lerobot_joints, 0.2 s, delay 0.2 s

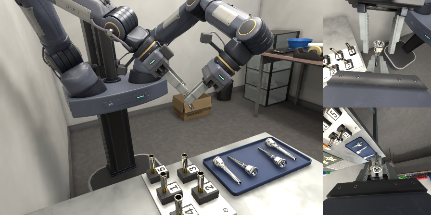R joints -6 38 19 95 -12 24 -34, 549 36 199, 35 54 -76, -86 51 -3, 48. L joints 1 62 11 49 11 93 64, 562 53 162, -41 -59 -70, -82 57 0, 11. Torso joints 506. Camera 1017 -273 387, -81 42 -41, 49 87 -7
{"right_j1.pos": -6.2, "right_j2.pos": 37.5, "right_j3.pos": 19.5, "right_j4.pos": 95.4, "right_j5.pos": -12.2, "right_j6.pos": 24.1, "right_j7.pos": -34.3, "right_grip.pos": 44, "left_j1.pos": 0.7, "left_j2.pos": 62.0, "left_j3.pos": 11.2, "left_j4.pos": 48.5, "left_j5.pos": 11.0, "left_j6.pos": 92.6, "left_j7.pos": 64.5, "left_grip.pos": 10, "t1.pos": 506.2}

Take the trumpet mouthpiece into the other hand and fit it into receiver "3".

{"right_j1.pos": -6.8, "right_j2.pos": 37.4, "right_j3.pos": 18.9, "right_j4.pos": 95.4, "right_j5.pos": -12.5, "right_j6.pos": 24.0, "right_j7.pos": -34.0, "right_grip.pos": 0, "left_j1.pos": 0.7, "left_j2.pos": 62.0, "left_j3.pos": 11.2, "left_j4.pos": 48.5, "left_j5.pos": 11.0, "left_j6.pos": 92.6, "left_j7.pos": 64.5, "left_grip.pos": 0, "t1.pos": 506.3}
